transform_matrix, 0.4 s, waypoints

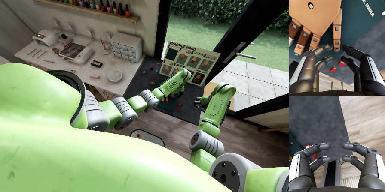R 483 -277 90, 0 0 -100, -29 -96 0, 25, tips 18 -21 130, 18 20 130, -18 20 131, -18 -20 130. L 534 -82 38, -8 -9 -99, 64 -77 1, 23, tips 18 19 147, 18 -19 147, -18 -19 146, -18 19 147. Base. Camera 91 22 790, 41 17 -90, 38 -93 0
right matrix: 0.956 -0.295 -0.002 0.483 -0.295 -0.956 -0.003 -0.277 -0.001 0.004 -1.000 0.090; gripper: 0.025; thumb: 0.018 -0.021 0.130; index: 0.018 0.020 0.130; middle: -0.018 0.020 0.131; ring: -0.018 -0.020 0.130
left matrix: 0.761 0.644 -0.084 0.534 0.638 -0.765 -0.086 -0.082 -0.120 0.012 -0.993 0.038; gripper: 0.023; thumb: 0.018 0.019 0.147; index: 0.018 -0.019 0.147; middle: -0.018 -0.019 0.146; ring: -0.018 0.019 0.147
base: 0.000 0.000 0.000

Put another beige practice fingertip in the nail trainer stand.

right matrix: 0.956 -0.295 -0.002 0.483 -0.295 -0.956 -0.004 -0.276 -0.001 0.004 -1.000 0.090; gripper: 0.024; middle: -0.018 0.021 0.130
left matrix: 0.761 0.643 -0.084 0.516 0.638 -0.765 -0.086 -0.081 -0.119 0.012 -0.993 0.078; thumb: 0.018 0.019 0.146; middle: -0.018 -0.018 0.146; ring: -0.018 0.018 0.147
